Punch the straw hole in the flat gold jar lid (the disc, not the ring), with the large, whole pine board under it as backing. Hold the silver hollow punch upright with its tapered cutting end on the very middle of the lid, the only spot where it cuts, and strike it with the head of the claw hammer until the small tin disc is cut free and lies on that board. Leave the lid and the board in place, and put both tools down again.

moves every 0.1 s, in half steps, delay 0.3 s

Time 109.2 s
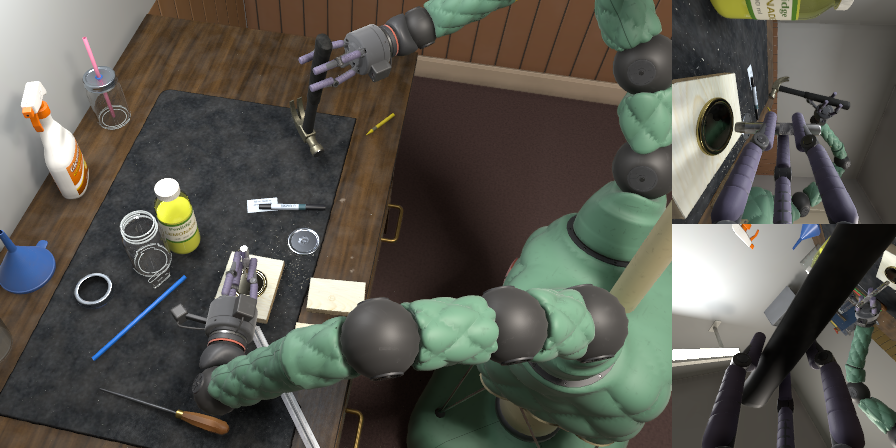C555 R491707479415500448510598483048e612654490 L458754407509503600452413507022e514689338

R538530443539498523500
R536538446540498525500
R536542448540500525500
R536542448540500525500e489504498
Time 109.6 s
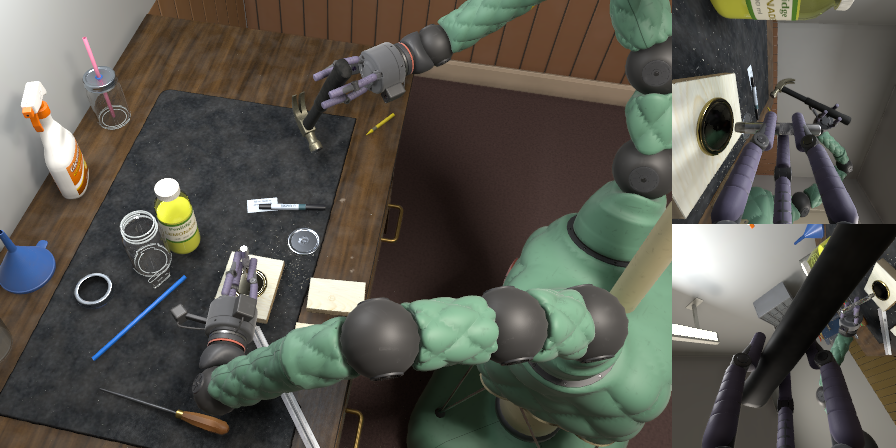C555 R498709469415500448498600504048e615652487 L458754407509503600452413507022e514689338

R536542448540498525500
R534544448540498525500
R531546451540498525500
R528552458540500525500
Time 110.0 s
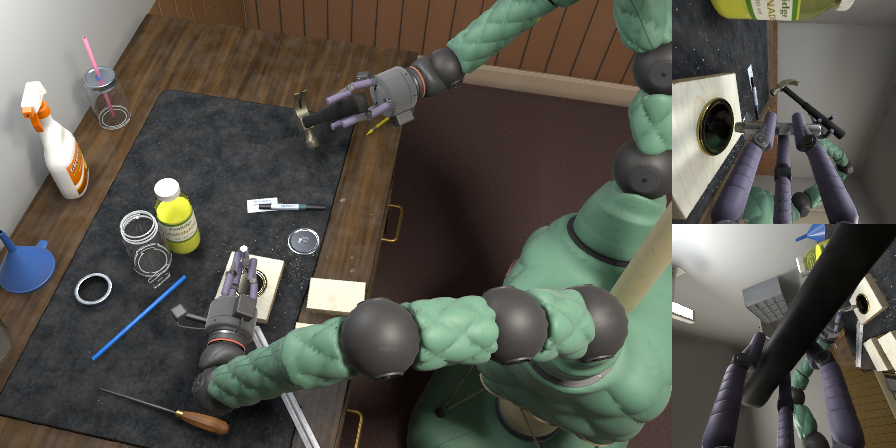C555 R503717460414500448485596524048e614652486 L458754407509503600452413507022e514689338

R525558464542498524500
R523564471542498524500
R522568475542498524500
R522570475540500525500
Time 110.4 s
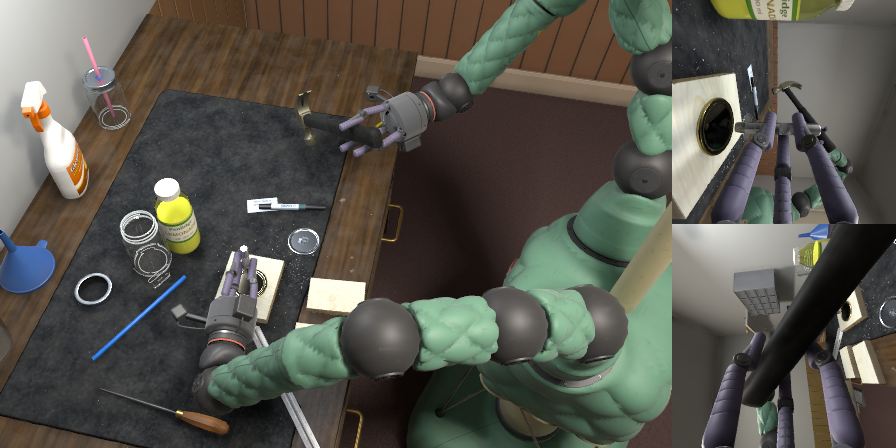C555 R508725452415500448474586543048e611655486 L458754407509503600452413507022e514689338

R520570476542500524500
R518568476540500525500
R518564478539498523500
R517552482533498520500
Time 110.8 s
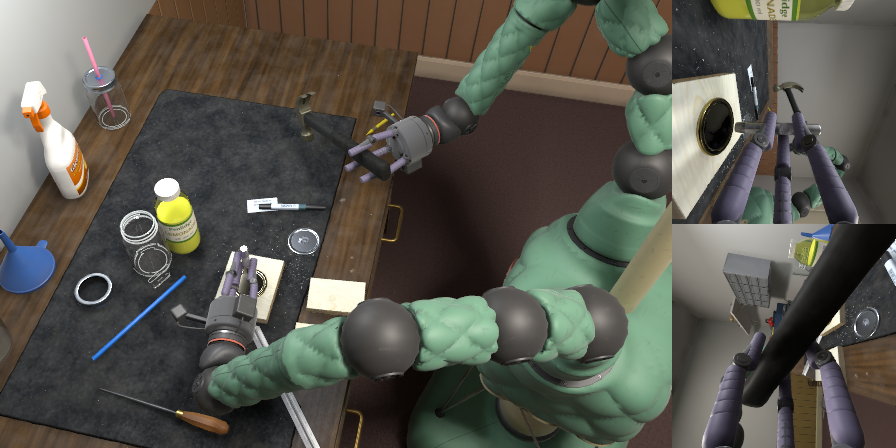C555 R511737448415500448464572559048e604662488 L458754407509503600452413507022e514689338

R514538487526500515500
hold
R505506497511500506500
R502498500
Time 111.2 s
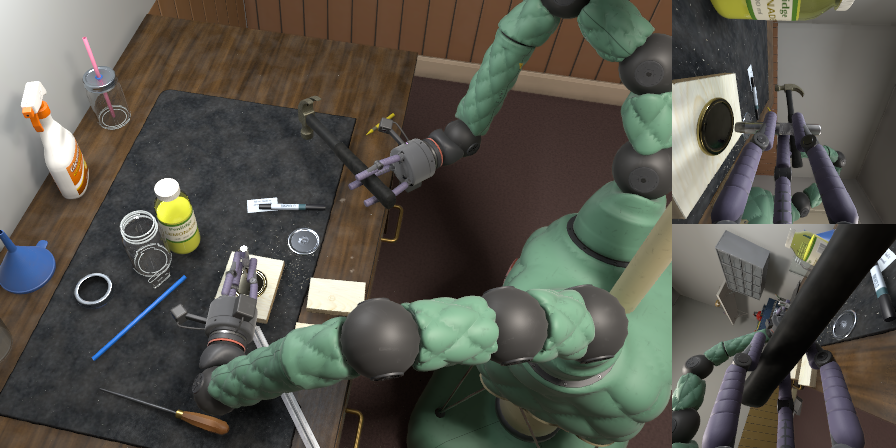C555 R513748445415500447456556570048e599669490 L458754407509503600452413507022e514689338

hold
hold
hold
hold
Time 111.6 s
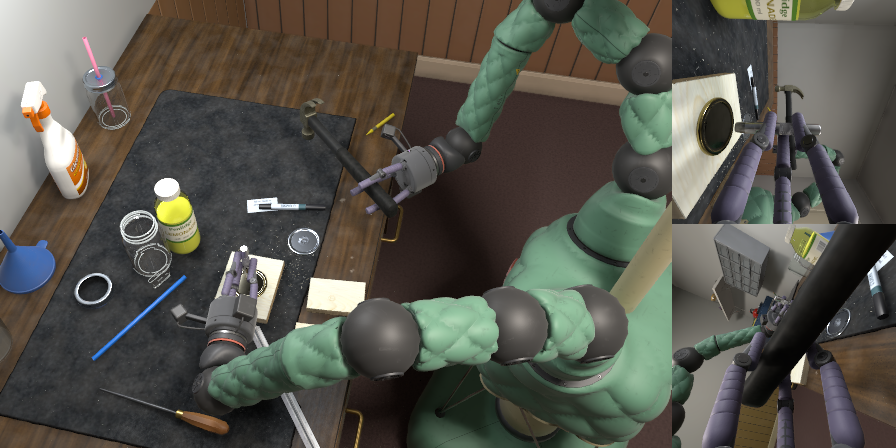C555 R514750444415500447456553572048e598670490 L458754407509503600452413507022e514689338

hold
R502492502
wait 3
R504486491507498505500 L504498501
R504476481507494505500 L502500502
R506458460507488505500 L502506502500500498500
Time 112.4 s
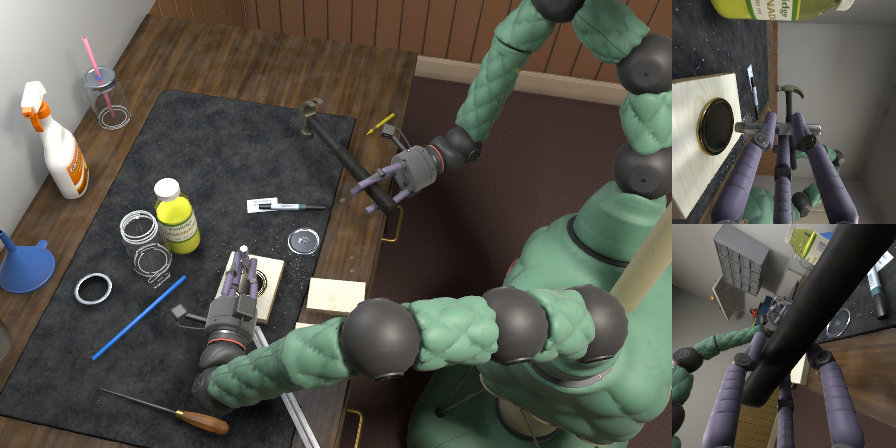C555 R514750444415500447456553572048e599670490 L458754407509503600452413507022e514689338

R507440442507482505500 L502510502
R509424425507476507500 L502512500502500498500
R511412412507472507500 L502512500
R511414404507470507500 L502512500
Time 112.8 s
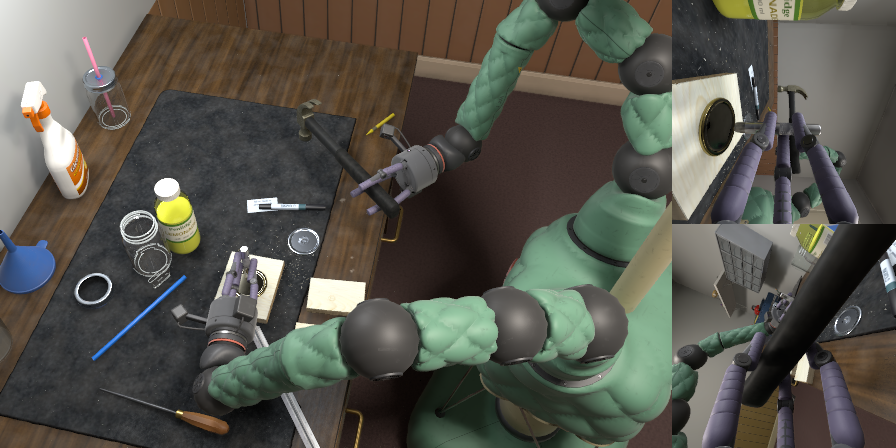C555 R514745439418501443452553570048e600666487 L458755407509503600451413507022e513690338

R511418402506470507500 L502510502
R508434398506470507500 L502508502
R504448397506468507500 L502506502
R501464396506468507500 L502504502
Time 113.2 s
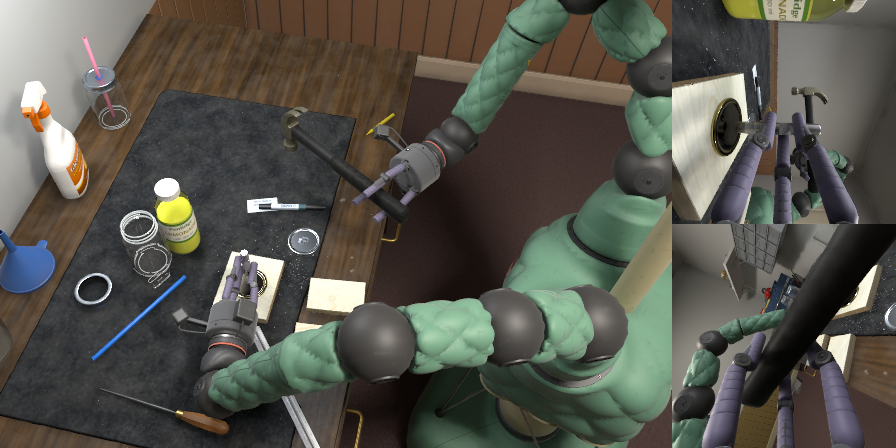C555 R515732423429501430441553561048e603657480 L457758407509502600451413506022e512693338

R499476394506468507500 L502502502
R497482394504468507500
R497486394504468507500
R497486403504470507500
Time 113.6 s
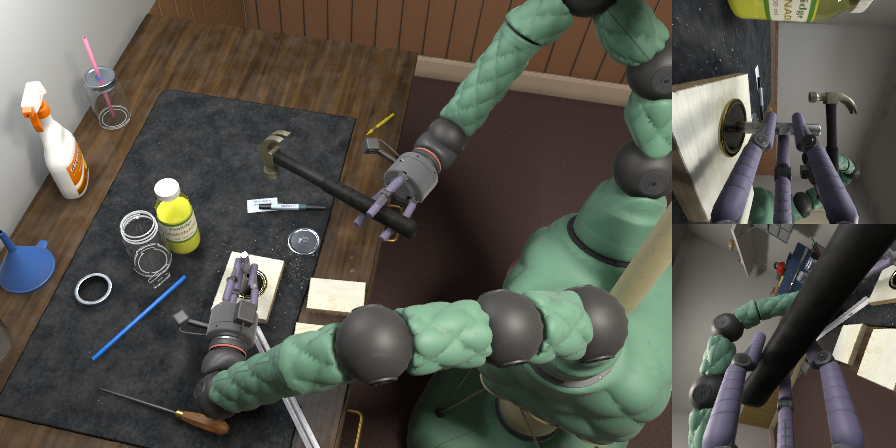C555 R515726406443501418430553548048e599655472 L457759407509502600451413506022e512694338

R497486413504474507500
R499488435502480508500
R499490455502486508500
R501492475
